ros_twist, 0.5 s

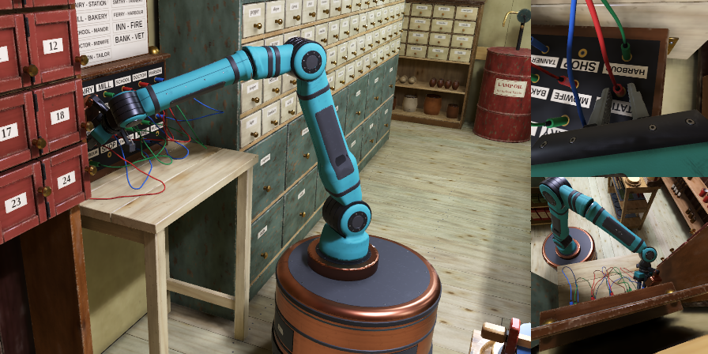R 740 501 141, 76 -24 -60, 2 94 -35, 27. Camera -356 1794 678, 35 -86 -36, -92 -39 4

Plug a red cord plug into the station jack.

twist: {linear: {x: -0.125, y: 0.023, z: 0.044}, angular: {x: 0.03, y: 0.01, z: 0.05}}
gripper: {position: 0.011}
